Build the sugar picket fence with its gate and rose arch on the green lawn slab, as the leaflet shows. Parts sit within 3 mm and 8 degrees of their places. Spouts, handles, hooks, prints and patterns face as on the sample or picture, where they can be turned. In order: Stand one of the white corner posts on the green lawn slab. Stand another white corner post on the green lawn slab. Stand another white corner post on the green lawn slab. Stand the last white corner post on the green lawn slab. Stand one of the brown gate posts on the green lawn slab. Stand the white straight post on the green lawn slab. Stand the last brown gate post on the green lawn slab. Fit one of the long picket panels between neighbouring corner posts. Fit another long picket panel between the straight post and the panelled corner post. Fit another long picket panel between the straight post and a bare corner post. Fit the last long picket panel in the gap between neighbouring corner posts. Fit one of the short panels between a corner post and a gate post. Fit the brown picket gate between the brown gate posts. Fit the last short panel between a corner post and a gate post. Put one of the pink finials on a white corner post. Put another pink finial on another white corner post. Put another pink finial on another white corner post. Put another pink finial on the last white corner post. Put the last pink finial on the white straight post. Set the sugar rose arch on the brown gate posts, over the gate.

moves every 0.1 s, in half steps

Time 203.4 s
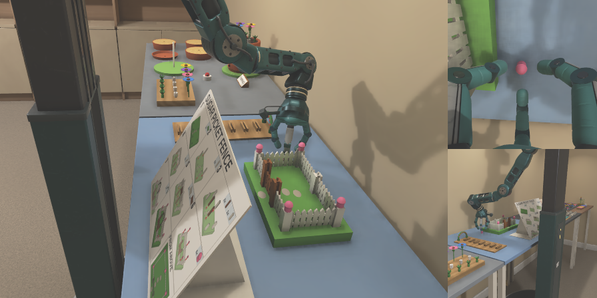C531 R554629474500600500526500597047t500468652i527516652m472516652e502551463

hold
hold
R499510498500498500500t500505500i496498500m504497500
R499522498t500510500i491495500m509495500
R502528499t500511500i490494500m510494500
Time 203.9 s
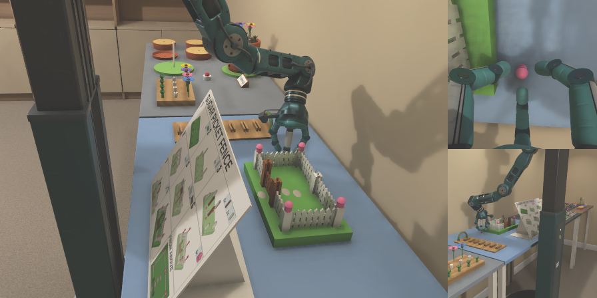C531 R554632473500600500525500597039t500473652i524514652m476514652e503550463

R503526501t500511500i490494500m510494500
R500518500t500501500i499499500m502499500
R500510500t500504499i495497498m506497498
R500504500t500504500i497498500m503498500
Rt500502499i497498499m503498499
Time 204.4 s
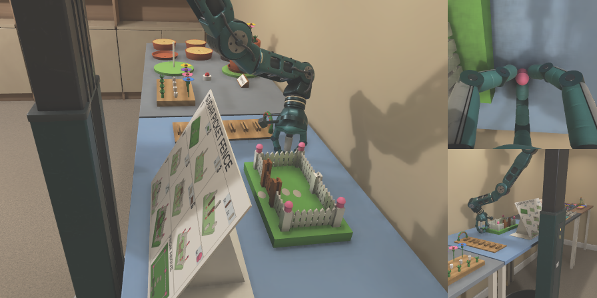C531 R554636474500600500525500597017t500483652i515508652m485508652e506549465

Rt500503499i496498498m504498498
hold
Rt500503499i496498498m504497498
Rt500503499
hold
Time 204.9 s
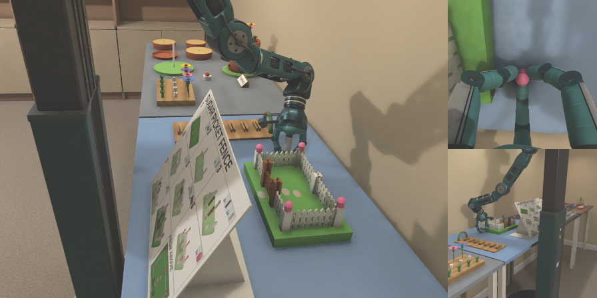C531 R554636474500600500525500597014t500484651i513508651m487508651e505549465

hold
R500494500
R500486500
R500470500
R502452499
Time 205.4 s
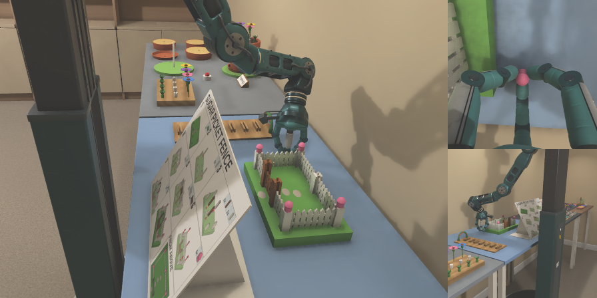C531 R554632474500600500525500597014t500484651i513508651m487508651e504550464

R509430497502500499500
R523414492503500497500
R552408479505498490500
R580410461507498483500
R580424431504504486500
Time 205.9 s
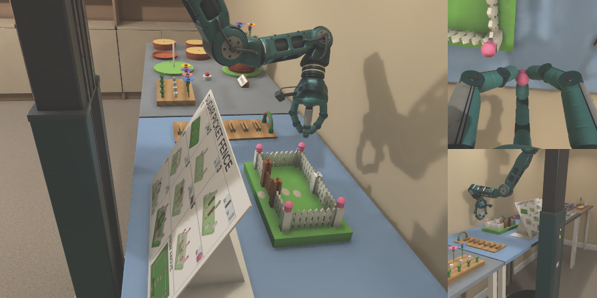C531 R564611469507600504524495597014t500484651i513508651m487508651e503551460

R560446402501508496500
R530476381497510503500
R506500372496512506500
R481520378496510508500
R465532394497506509500
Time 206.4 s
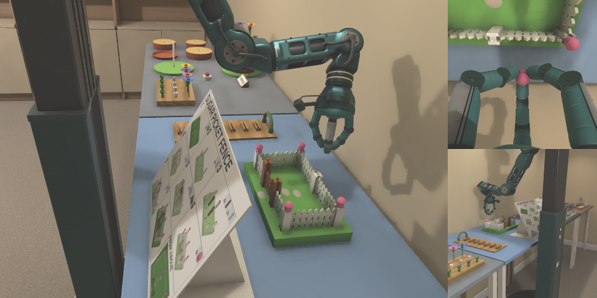C531 R570607437505600502533497594014t500484651i513508651m487508651e508550449

R461534420497504509500
R468530447496504508500
R481520475
R491510491
hold
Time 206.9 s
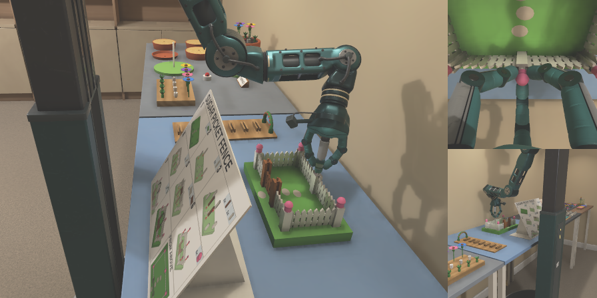C531 R564613427501600500535499594014t500484651i513508651m487508651e504552444

R500500500
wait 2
R503504501498500501500
R503506501494500502500
R503506501
R502506499
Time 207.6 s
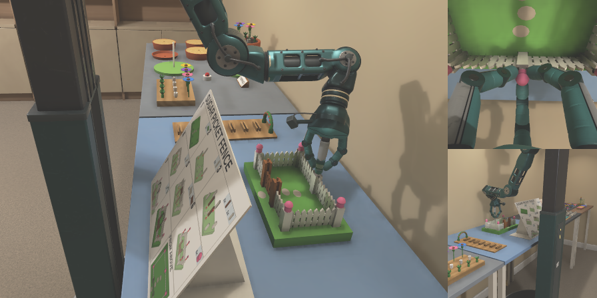C531 R564614427500600498535502594014t500484651i513508651m487508651e505552445

R502506499
R500506500
R500506500
R500508500
R500508500
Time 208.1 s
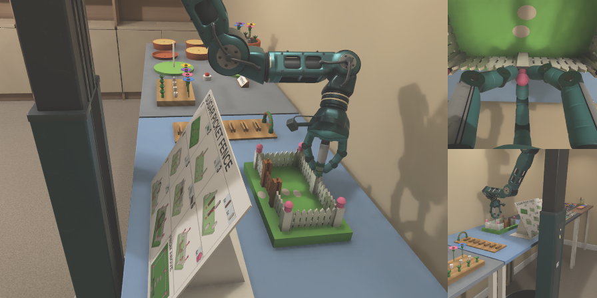C531 R564615427500600498535502594014t500484651i513508651m487508651e505552445

R500506500
R500504500
R500504500
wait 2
Rt500503499i497499500m503499499
Rm503499499
R500500500t500502499m503499499
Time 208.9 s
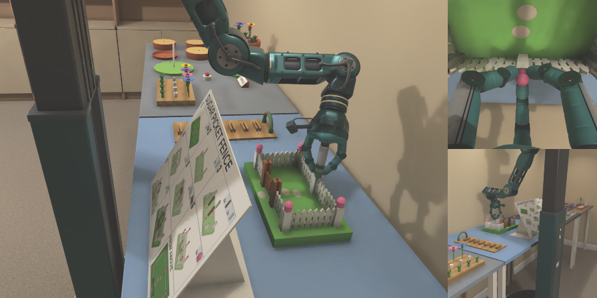C531 R564617427500600498535502594014t500485651i513508652m487508651e505552445

Rt500501500i499500499m501500500
R500498500t500499500i500500499m499500500
Rt500498500i501501499m499501500
Rt500498500i502501500m498501500
Rt500497500i503502500m498501500
Rt500494500i506503500m495503500
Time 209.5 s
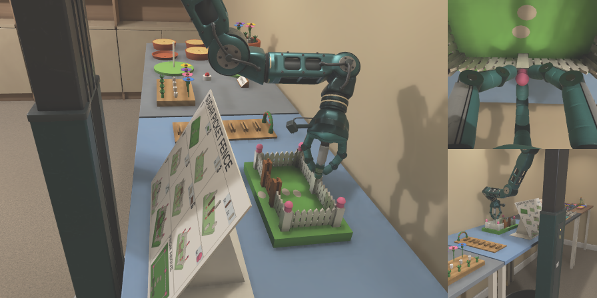C531 R564616427500600498535502594019t500482652i515509651m485509651e505552445

R500494500t500488501i511506501m489506501
R500488500t500488501i510506501m489506501
R499476503
R498468507498498501500m496503500
R496466520498494501500i502501500
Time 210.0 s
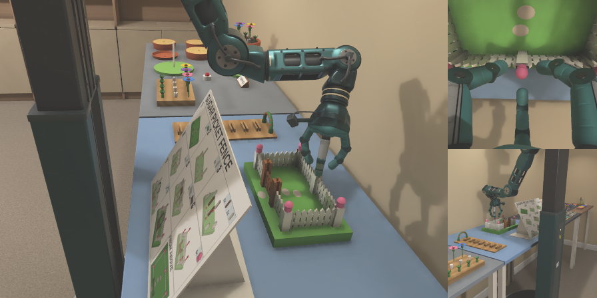C531 R564612428500600497534503594045t500469653i526515652m474515652e504552445

R493472536500488500500
R488482559502480499500
R486492578503476501500
R482498597501470502500
R481500607500466500500
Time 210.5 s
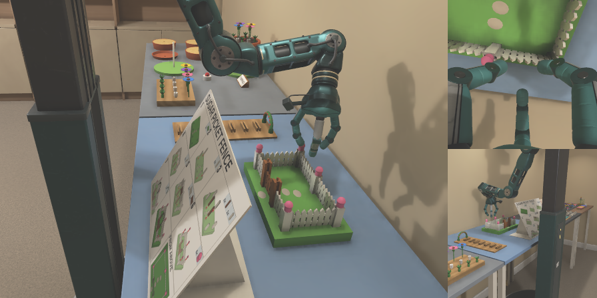C531 R561607444500600498516502599046t500468653i527516652m473516652e499554451

R478500613502464499500
R479500614503464501500
R479500614503464501500
R481500614503464501500
R481500614503464501500
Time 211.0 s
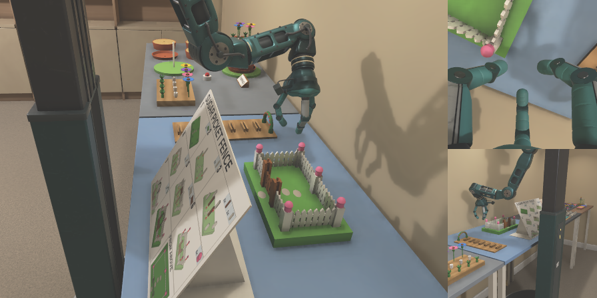C531 R556607474500600498483502599046t500469653i527516652m473516652e495555461

R479500614503466501500
R479500614503464501500
R479502614503464501500
R480506612503466501500
R481512607502466499500
